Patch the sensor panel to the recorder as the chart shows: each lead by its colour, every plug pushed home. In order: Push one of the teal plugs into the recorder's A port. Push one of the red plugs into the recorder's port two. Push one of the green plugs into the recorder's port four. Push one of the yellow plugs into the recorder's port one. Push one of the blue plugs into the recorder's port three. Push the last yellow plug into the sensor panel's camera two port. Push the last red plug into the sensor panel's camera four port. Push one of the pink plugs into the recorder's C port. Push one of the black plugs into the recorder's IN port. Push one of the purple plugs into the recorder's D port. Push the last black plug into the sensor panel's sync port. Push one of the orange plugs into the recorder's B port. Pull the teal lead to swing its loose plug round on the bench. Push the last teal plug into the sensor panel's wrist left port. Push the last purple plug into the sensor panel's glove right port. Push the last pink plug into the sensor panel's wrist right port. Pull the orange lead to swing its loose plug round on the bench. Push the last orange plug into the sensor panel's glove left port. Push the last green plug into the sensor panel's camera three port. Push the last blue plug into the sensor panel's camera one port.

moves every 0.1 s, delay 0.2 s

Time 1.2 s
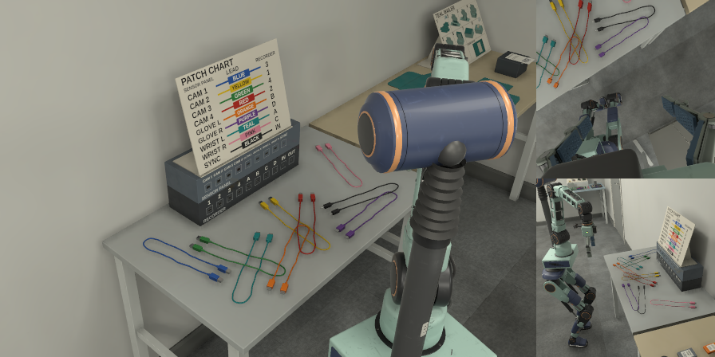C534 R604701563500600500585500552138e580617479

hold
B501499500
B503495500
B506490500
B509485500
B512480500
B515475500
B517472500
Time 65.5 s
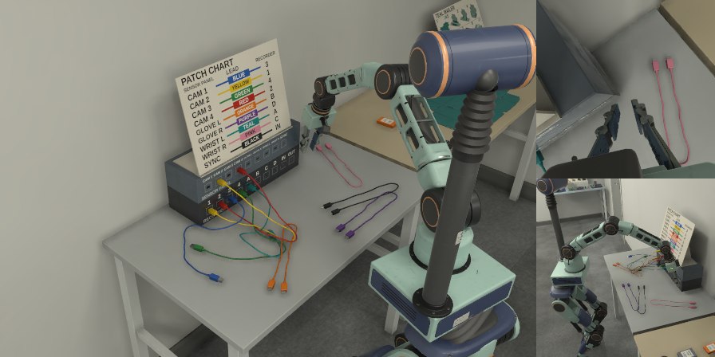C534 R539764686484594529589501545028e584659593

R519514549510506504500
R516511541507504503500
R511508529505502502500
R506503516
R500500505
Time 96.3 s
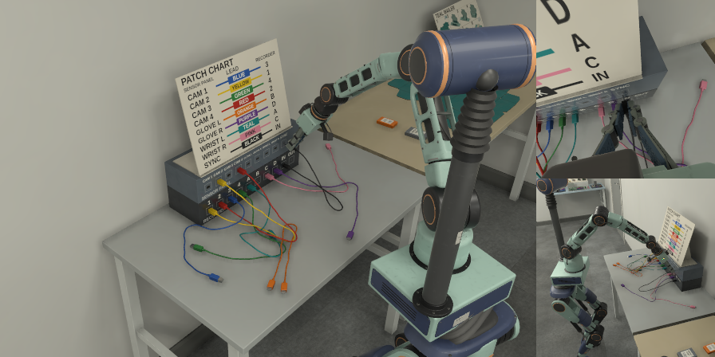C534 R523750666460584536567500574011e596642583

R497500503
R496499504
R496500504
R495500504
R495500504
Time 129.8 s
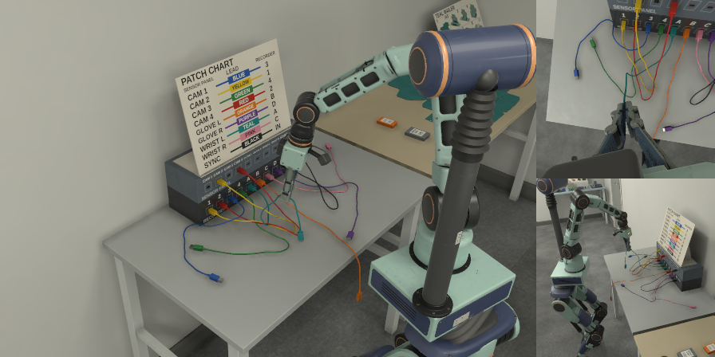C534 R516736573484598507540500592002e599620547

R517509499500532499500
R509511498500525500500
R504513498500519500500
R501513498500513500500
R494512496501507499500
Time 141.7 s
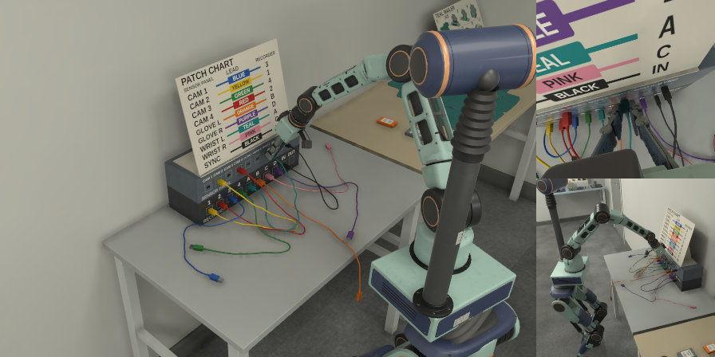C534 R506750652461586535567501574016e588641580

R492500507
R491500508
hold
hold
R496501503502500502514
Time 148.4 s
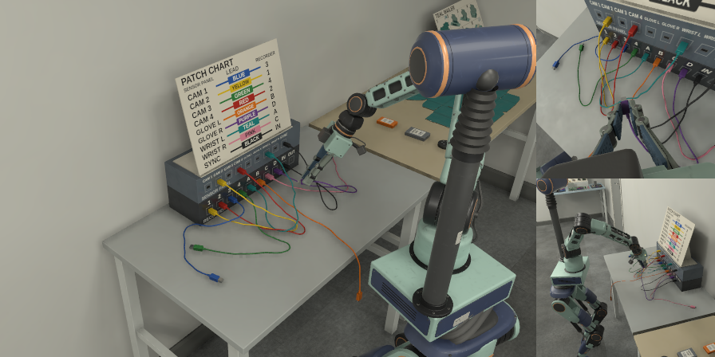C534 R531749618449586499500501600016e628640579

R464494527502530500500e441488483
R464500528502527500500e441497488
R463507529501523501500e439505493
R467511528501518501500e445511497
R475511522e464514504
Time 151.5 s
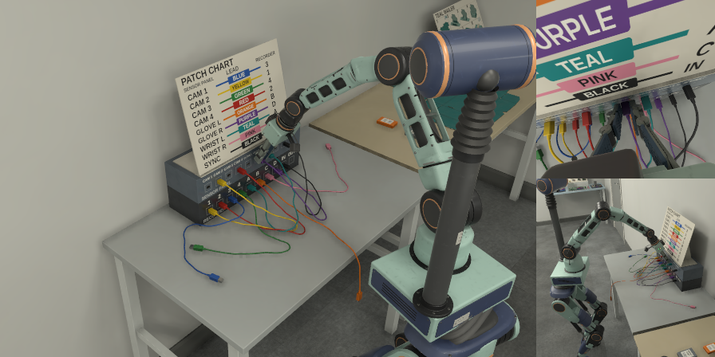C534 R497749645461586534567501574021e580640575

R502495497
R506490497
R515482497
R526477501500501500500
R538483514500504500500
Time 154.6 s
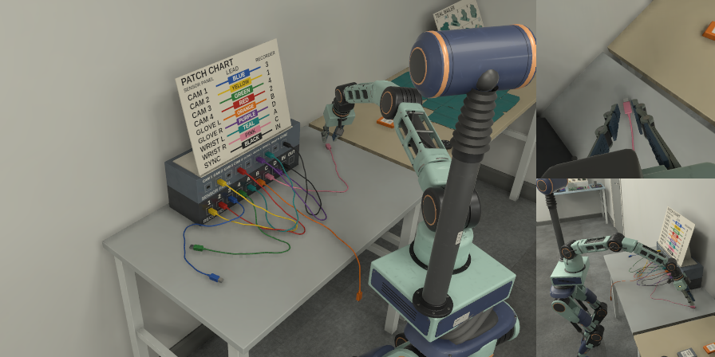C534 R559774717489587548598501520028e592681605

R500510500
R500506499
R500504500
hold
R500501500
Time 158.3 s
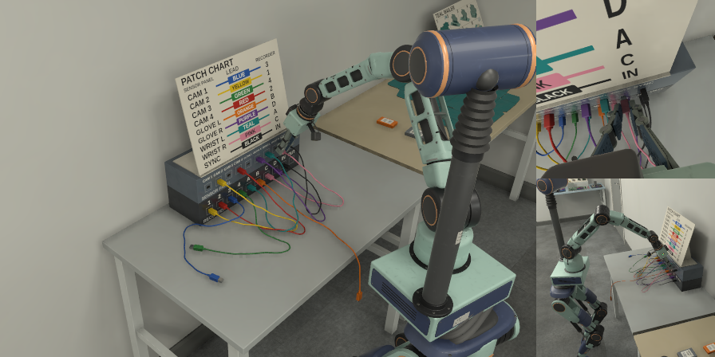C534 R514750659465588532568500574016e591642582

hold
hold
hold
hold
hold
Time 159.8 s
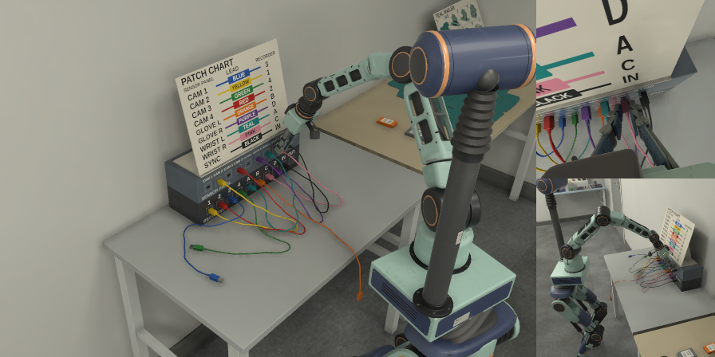C534 R513750660465588531567501574016e591644584

R492500507
R492500507
R492500507
R491500508
hold
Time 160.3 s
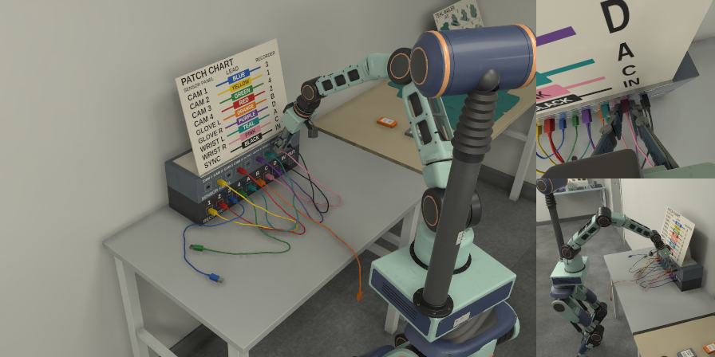C534 R512749661465589530567501574016e590645585

hold
R496500504502500502515
R500500500502500502512
R501501498
R503500497
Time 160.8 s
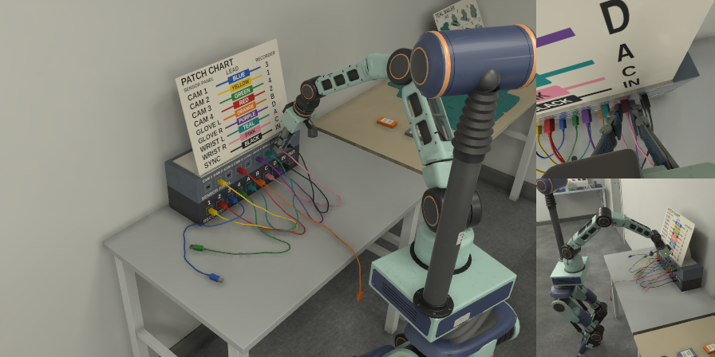C534 R512749661465589530567501574018e590645585

R503495498
R505490496
R511481487
R518478476499501499500
R526486462498502497500
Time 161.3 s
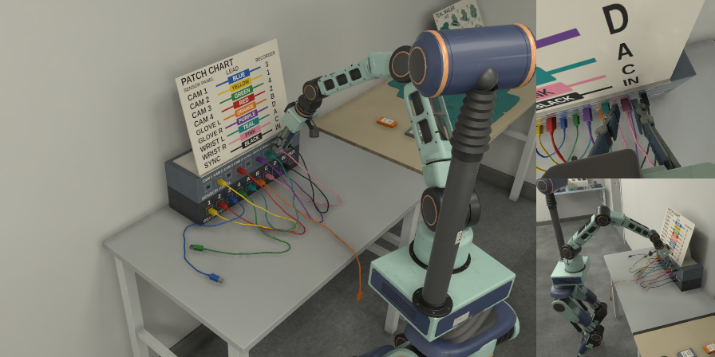C534 R513748661464588531567501574028e591643583

R530498450496503496500
R532506445495504494500e510477467
R532510445493505493500e507480469
R531512445492505493500
R531512445492506493500
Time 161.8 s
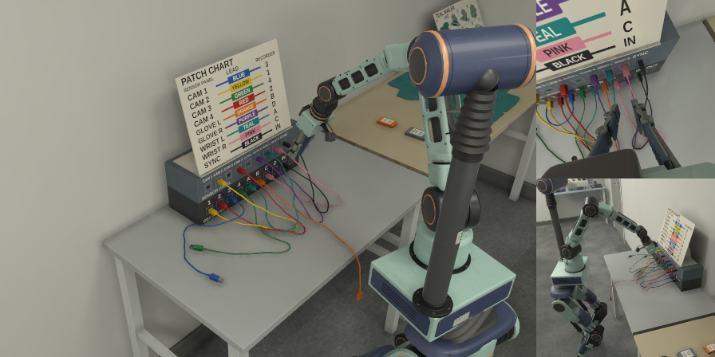C534 R525742642469590530570500572028e598629566

R532512444491506492500
R531512445491506492500
R532515445491506492500
R531517445491506493500
R530521447491505494500
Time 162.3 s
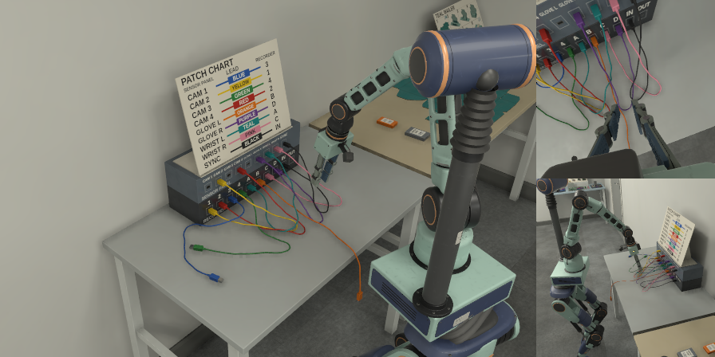C534 R542748612483596520577500564028e599621550

R529526450492505494500
R527531452493504495500
R522533459494503496500
R515531473
R508527486498501499500
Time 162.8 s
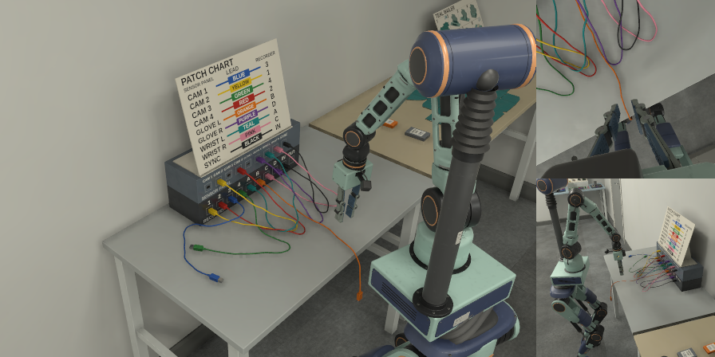C534 R558759584495600507583500556028e599619543

R503516495
hold
hold
hold
R498509500500498500488
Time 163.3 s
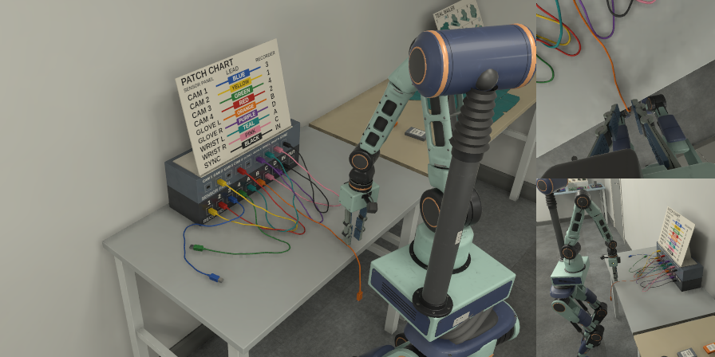C534 R564772573498600503584500554028e593622550

R496517499500496500500
R497519500
R499515500500499500500
R500511500
R500507500
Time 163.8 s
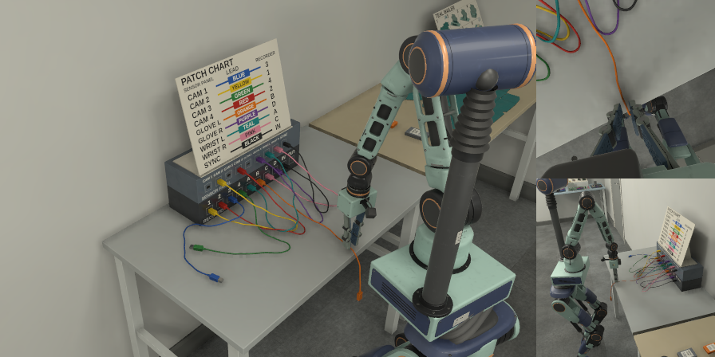C534 R563777573498600503582500557018e588625555

hold
hold
hold
R500500500500500500484
hold
hold
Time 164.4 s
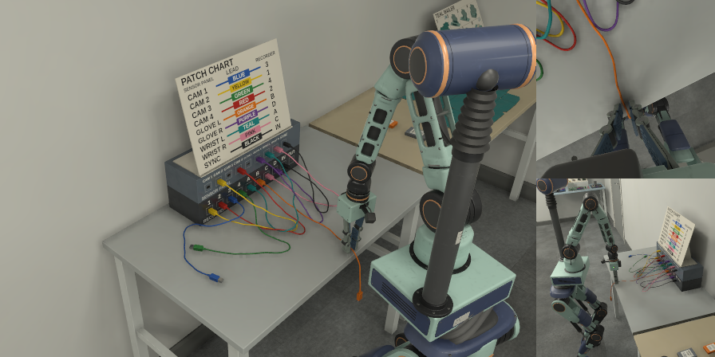C534 R563781573498600503582500557016e585627557

hold
hold
hold
hold
hold
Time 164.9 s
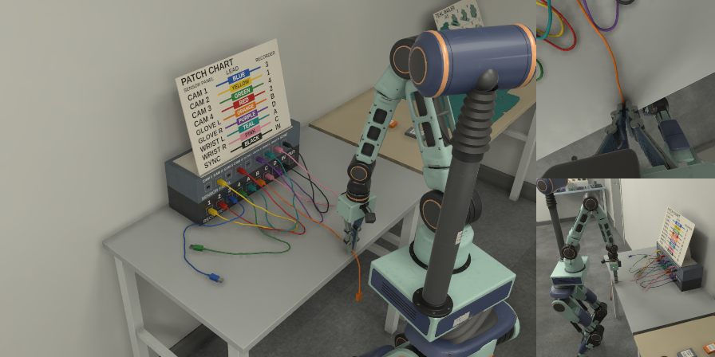C534 R563781573498600503582500557003e585627557

hold
hold
hold
R500493500
R500484501
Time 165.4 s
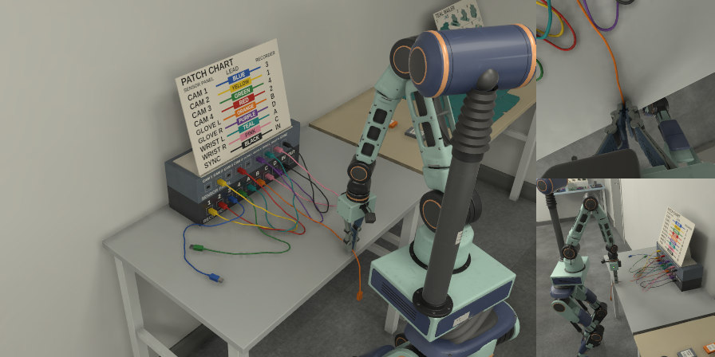C534 R563781573498600503582500557003e585627557

R500476501
R498471502
R497466502
R497464503
R496464504500501500500
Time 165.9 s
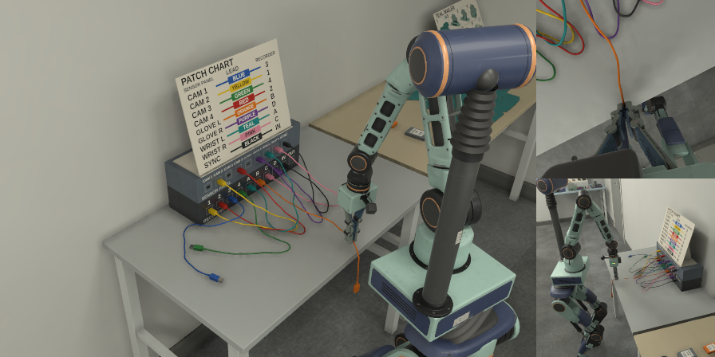C534 R562773573498600503582500557003e594622550

R494463505499503500500
R492463505499504500500
R491463505500506500500
R490465505500510499500
R489466505500514500500
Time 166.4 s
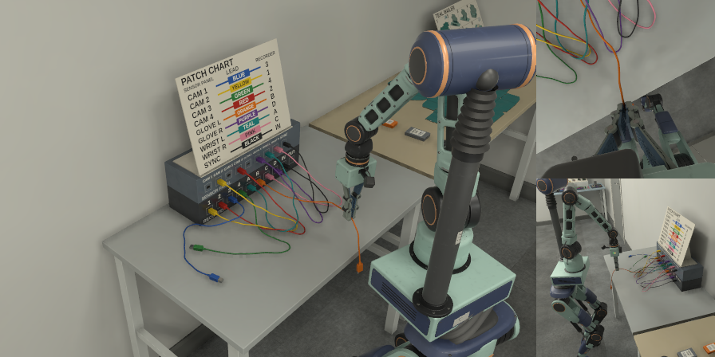C534 R559751576498600503584500554003e602616532

R488468505499518500500
R487471503499522500500
R483476500500526500500
R480479496500530500500
R477484492500533500500
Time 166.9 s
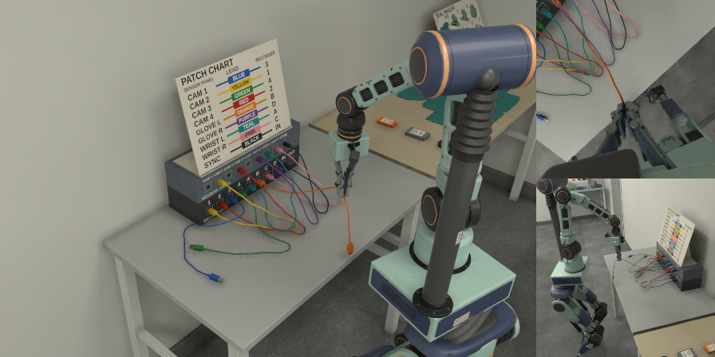C534 R554735578499600503595500532003e603615522

R475489490500534500500
R475494489500531500500
R477499489500528500500
R477502488500526500500
R477503488500522501500
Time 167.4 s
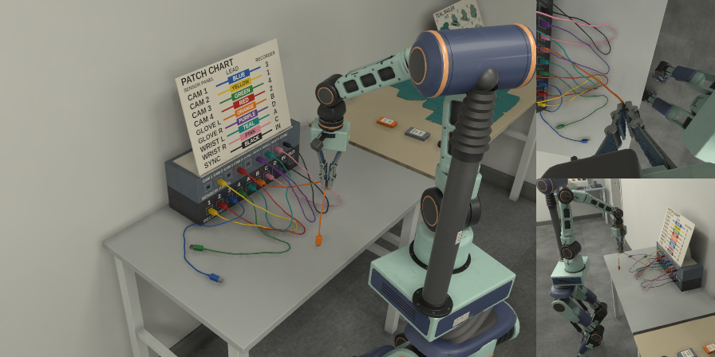C534 R542726575502600503597499475003e602615525

R486502492500513501500
hold
hold
hold
hold
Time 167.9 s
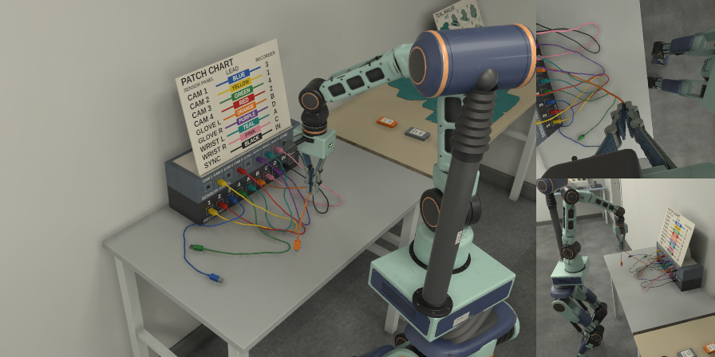C534 R532727570502600503582500442003e599616531

hold
hold
hold
hold
hold
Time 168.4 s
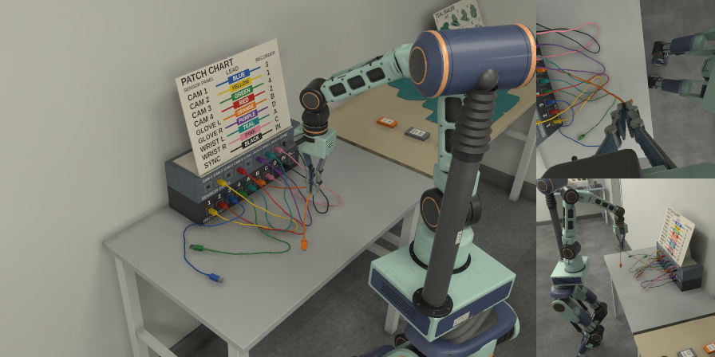C534 R532727570502600503582500442003e599616530

hold
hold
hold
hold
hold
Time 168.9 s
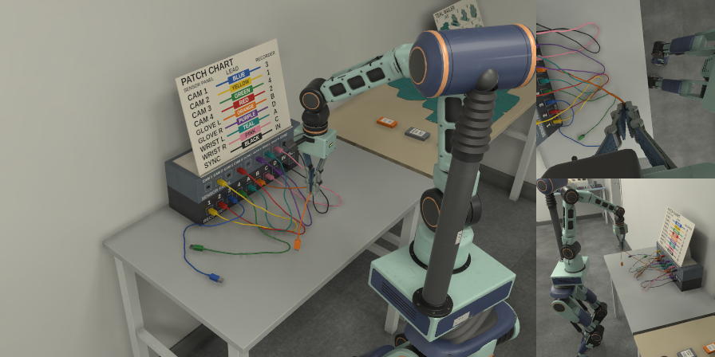C534 R532727570502600503582500442003e599616530

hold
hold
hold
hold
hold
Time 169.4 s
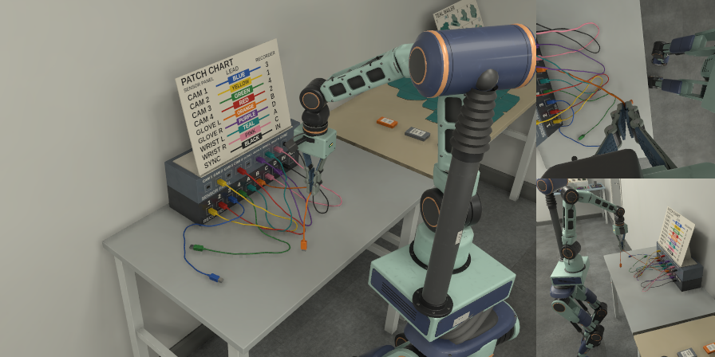C534 R532727570502600503582500442003e599616530

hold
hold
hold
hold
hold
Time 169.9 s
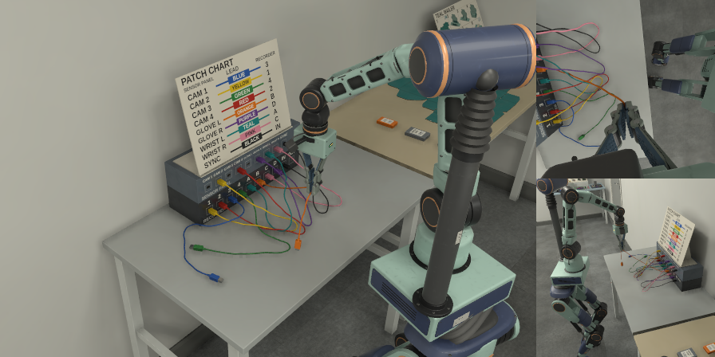C534 R532727570502600503582500442003e599616530

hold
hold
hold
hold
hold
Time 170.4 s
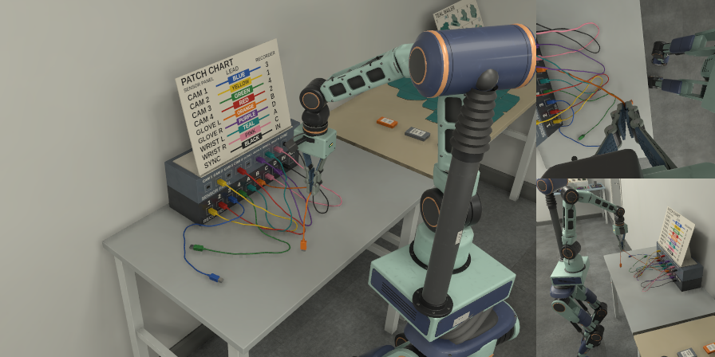C534 R532727570502600503582500442003e599616530

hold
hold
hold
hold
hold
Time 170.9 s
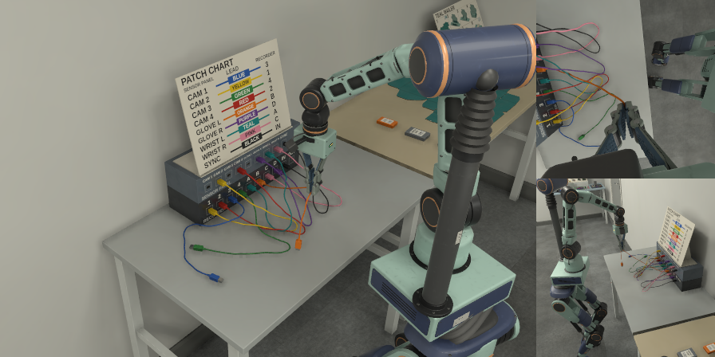C534 R532727570502600503582500442003e599616530

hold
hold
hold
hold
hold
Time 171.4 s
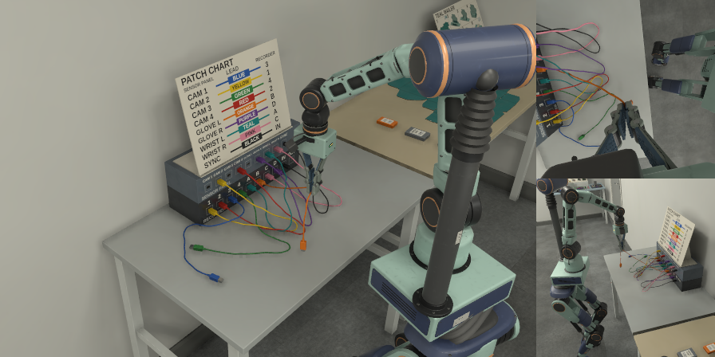C534 R532727570502600503582500442003e599616530

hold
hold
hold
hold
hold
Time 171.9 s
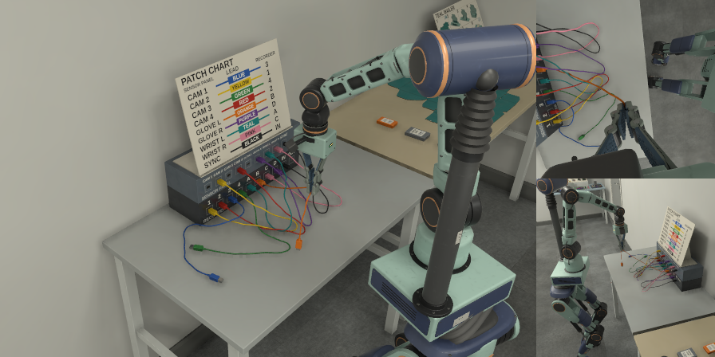C534 R532727570502600503582500442003e599616530

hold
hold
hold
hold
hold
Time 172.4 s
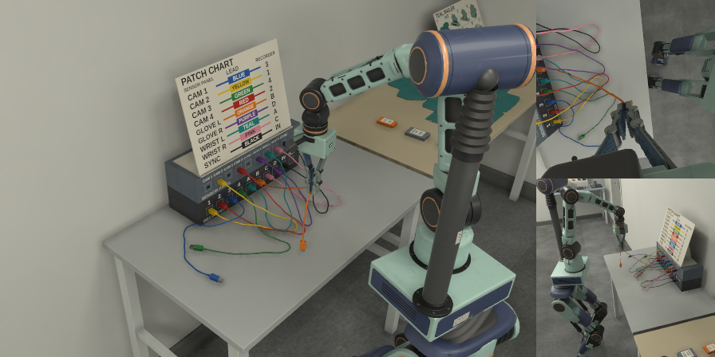C534 R532727570502600503582500442003e599616530

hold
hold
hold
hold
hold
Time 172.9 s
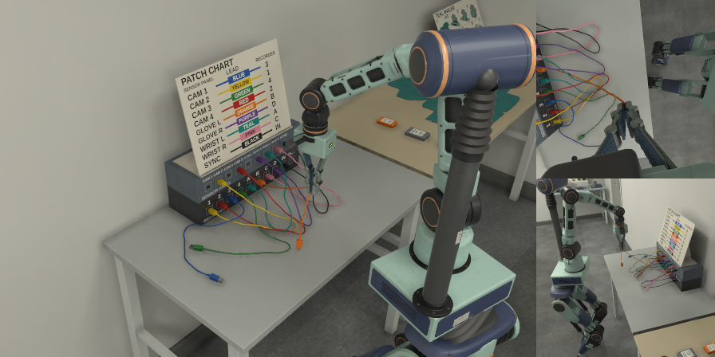C534 R532727570502600503582500442003e599616530

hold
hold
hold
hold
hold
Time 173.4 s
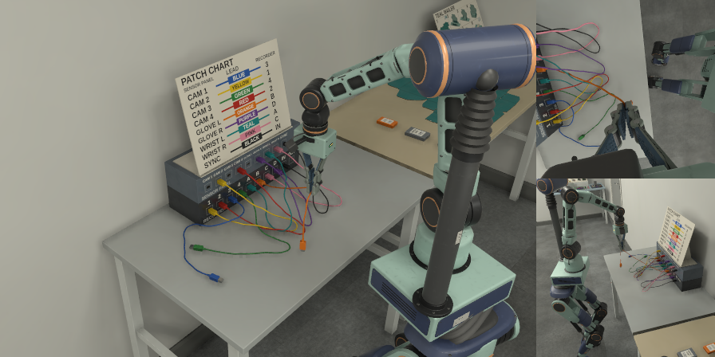C534 R532727570502600503582500442003e599616530

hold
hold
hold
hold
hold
